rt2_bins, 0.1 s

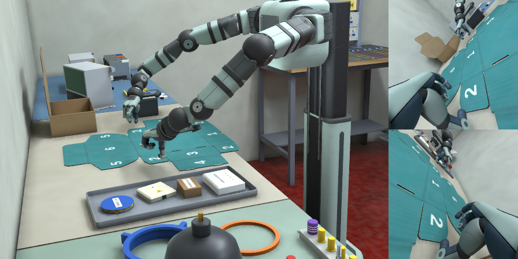R 617 -210 27, 15 27 -95, 48 82 31, 32, tips 13 9 91, 13 70 91, 5 37 62, -9 34 55. L 617 171 31, 15 -27 -95, -47 83 -31, 31, tips 13 -9 91, 13 -70 92, 5 -36 62, -8 -34 56. Base. Camera 871 1570 537, -26 -92 -29, -96 29 -5

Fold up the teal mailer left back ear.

0 128 128 123 128 128 129 154 128 128 128 128 128 128 128 128 128 128 128 128 128 128 124 128 128 128 155 128 128 128 128 128 128 128 128 128 128 128 128 128 128 128
